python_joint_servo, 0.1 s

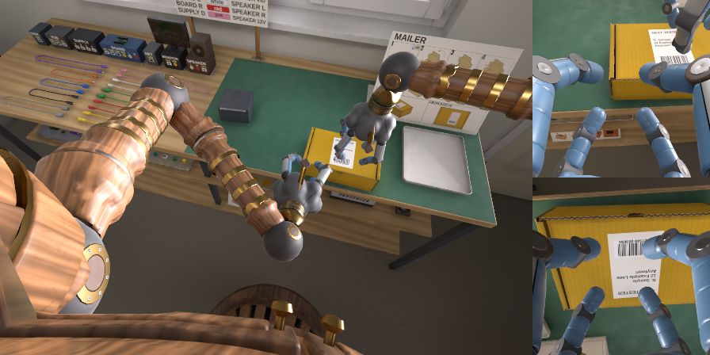R joints 39 88 -102 107 85 -76 26, 646 -118 896, 1 5 -100, 74 67 4, 67, tips 0 -43 179, 43 0 178, 0 44 179, -43 0 179. L joints 21 73 -130 138 -8 -115 -109, 523 15 903, 91 -5 -42, 26 -72 64, 60, tips 0 40 179, 40 0 179, 0 -40 179, -40 0 179. Torso joints 310. Base. Camera 103 19 1539, 50 14 -86, 26 -97 0
right.servo_j([0.689, 1.534, -1.779, 1.867, 1.483, -1.332, 0.455])
right.gripper.move(0.067)
right.move_thumb(0.000, -0.043, 0.179)
right.move_index(0.043, 0.000, 0.178)
right.move_middle(0.000, 0.044, 0.179)
right.move_ring(-0.043, 0.000, 0.179)
left.servo_j([0.374, 1.267, -2.274, 2.414, -0.145, -2.011, -1.899])
left.gripper.move(0.060)
left.move_thumb(0.000, 0.040, 0.179)
left.move_index(0.040, 0.000, 0.179)
left.move_middle(0.000, -0.040, 0.179)
left.move_ring(-0.040, 0.000, 0.179)
torso.move(0.310)
base.move(0.000, 0.000, 0.000)

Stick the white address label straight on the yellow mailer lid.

right.servo_j([0.847, 1.511, -1.758, 1.936, 1.500, -1.291, 0.360])
right.gripper.move(0.071)
right.move_thumb(0.000, -0.044, 0.179)
right.move_index(0.045, 0.000, 0.179)
right.move_middle(0.000, 0.045, 0.179)
right.move_ring(-0.045, 0.000, 0.179)
left.servo_j([0.374, 1.264, -2.279, 2.407, -0.148, -2.008, -1.896])
torso.move(0.313)
